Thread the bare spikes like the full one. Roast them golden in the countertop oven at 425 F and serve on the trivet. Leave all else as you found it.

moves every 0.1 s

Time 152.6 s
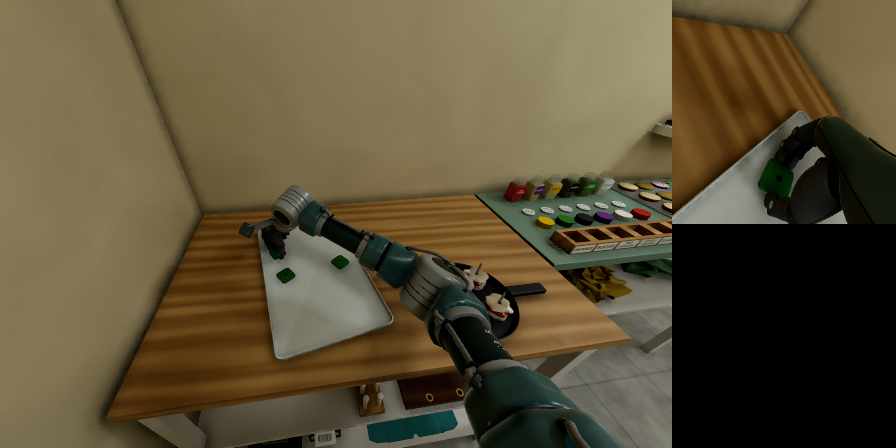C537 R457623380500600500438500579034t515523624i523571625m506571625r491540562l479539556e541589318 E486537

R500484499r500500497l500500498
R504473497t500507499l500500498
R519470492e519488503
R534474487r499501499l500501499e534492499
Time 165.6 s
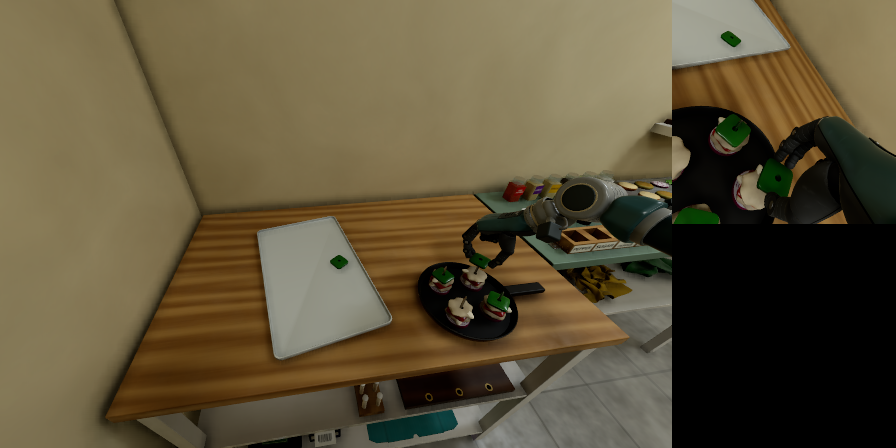C537 R583604353501600499436501576034t515523624i524571625m506571625r490541558l478541552e619551258 E486537

R499511498
R499511499
R499515499
R499517499
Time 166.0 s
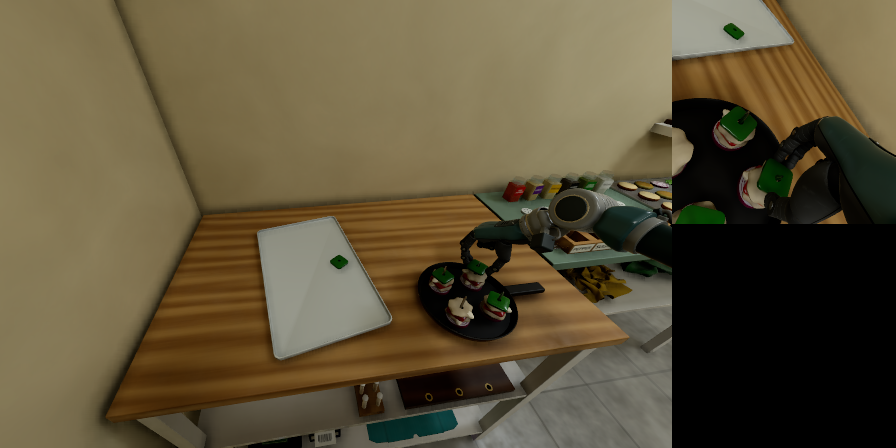C537 R583609353501600499436501576034t515523624i524571625m506571625r490541558l478541552e619551258 E486537

R499512499
hold
R499499499501500500500
hold
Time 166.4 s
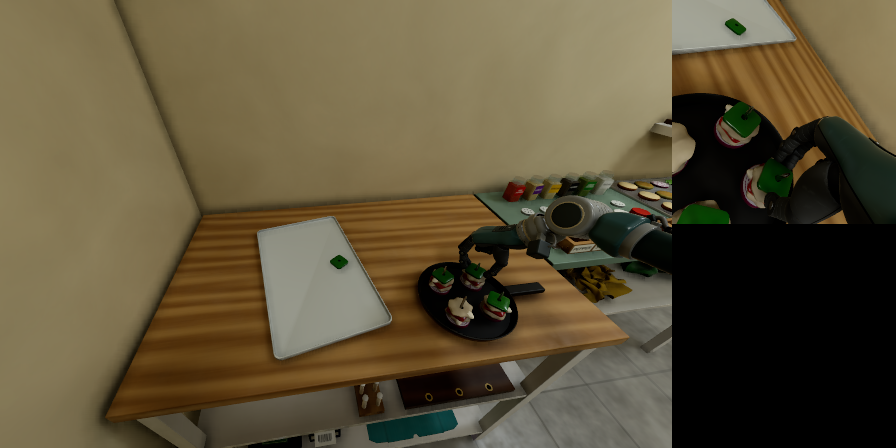C537 R583612353501600500436500576034t515523624i524571625m506571625r490541558l478541552e619551258 E486537

hold
R499498499t500505499r500501499
R499495499t500502500i500499500m500499500r500501500
R498482499t500499500i500501500m500501500r500499500
R494471500t500499500i500502500m500502500r500499500
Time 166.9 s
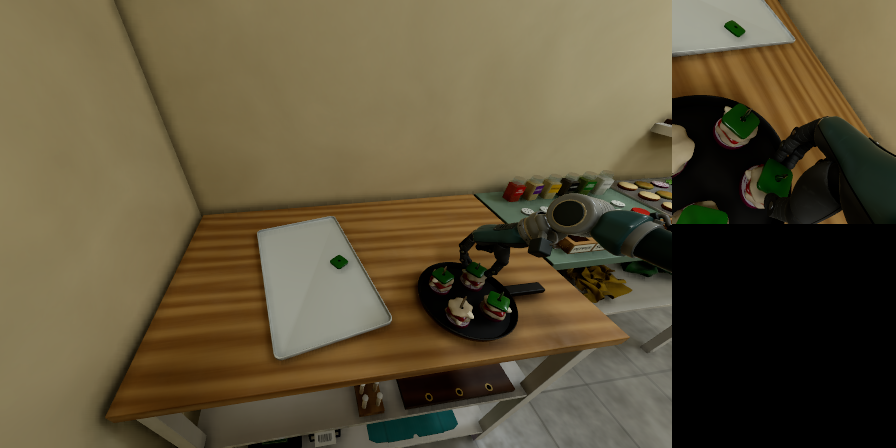C537 R583611353501600500436500576035t515522624i524571625m506571625r490542558l478541552e619551258 E486537

R479469504t500498500i500502500m500502500
R462476508t500498500i500503500m500503500
R450487511500499500500t500495500i500506500m500505500r500500502l500499502
R445496512r500499506l501497503
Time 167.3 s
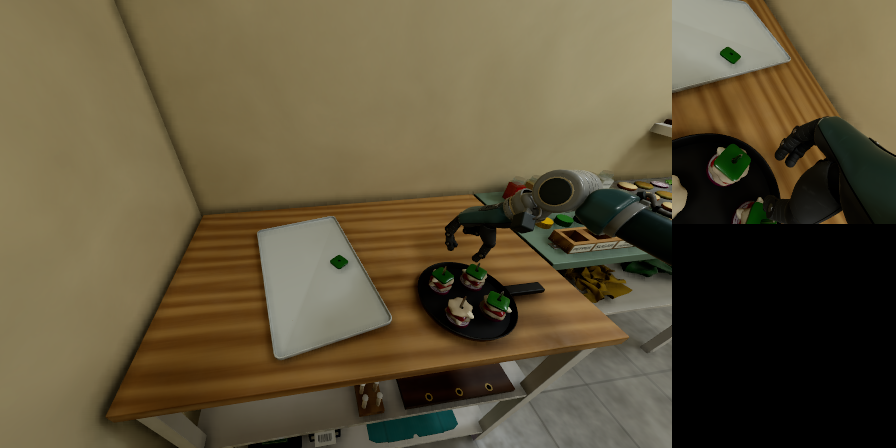C537 R573600356501600500435500576040t515519624i524574625m507574625r490541558l478541552e618558264 E486537

R443502512500499500500m500503500l500499505e485536536
R443505512i500501500e481532537
R443507512500499500500t500499500r500500502l500500503
R444510511r500500502
